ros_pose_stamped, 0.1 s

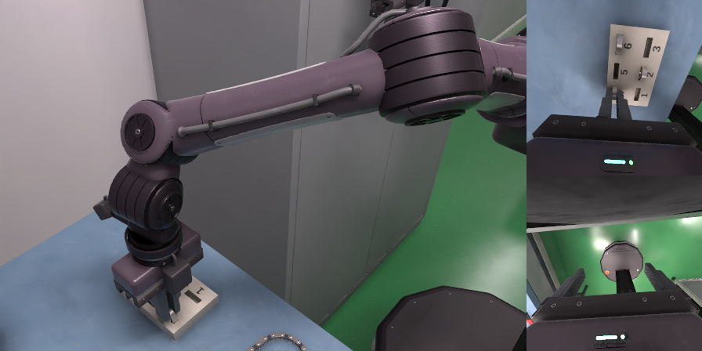R 370 64 221, 0 0 -100, 0 -100 0, 110. L 323 679 39, -1 0 -100, 2 -100 0, 8. Camera -68 916 640, 52 -58 -64, -74 -67 1
right_pose: {position: {x: 0.3701, y: 0.0638, z: 0.2209}, orientation: {x: 1.000, y: 0.000, z: -0.001, w: 0.002}}
right_gripper: {position: 0.1100}
left_pose: {position: {x: 0.3232, y: 0.6787, z: 0.0387}, orientation: {x: -1.000, y: -0.012, z: 0.004, w: 0.001}}
left_gripper: {position: 0.0077}

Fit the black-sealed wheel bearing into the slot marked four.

right_pose: {position: {x: 0.3700, y: 0.0637, z: 0.2207}, orientation: {x: 1.000, y: 0.000, z: 0.000, w: 0.001}}
left_pose: {position: {x: 0.3232, y: 0.6787, z: 0.0351}, orientation: {x: -1.000, y: -0.012, z: 0.004, w: 0.001}}
left_gripper: {position: 0.0000}
